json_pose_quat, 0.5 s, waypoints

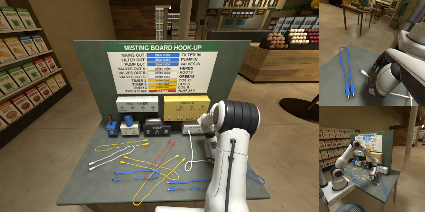R 459 -228 827, 3 -33 -94, -100 -6 -1, 10, tips 24 44 155, 25 90 157, 9 62 105, -14 57 94, -30 56 85. Base. Camera 29 160 1584, 80 3 -59, 4 -100 0
{"arm": {"position": [0.459, -0.228, 0.827], "rotation": [0.114, 0.716, -0.677, 0.127], "gripper": 0.010, "thumb": [0.024, 0.044, 0.155], "index": [0.025, 0.090, 0.157], "middle": [0.009, 0.062, 0.105], "ring": [-0.014, 0.057, 0.094], "little": [-0.030, 0.056, 0.085]}, "base": [0.000, 0.000, 0.000]}

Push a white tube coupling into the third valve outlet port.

{"arm": {"position": [0.465, -0.235, 0.814], "rotation": [0.138, 0.709, -0.676, 0.142], "gripper": 0.011, "index": [0.025, 0.090, 0.156], "ring": [-0.014, 0.057, 0.093], "little": [-0.030, 0.056, 0.084]}}
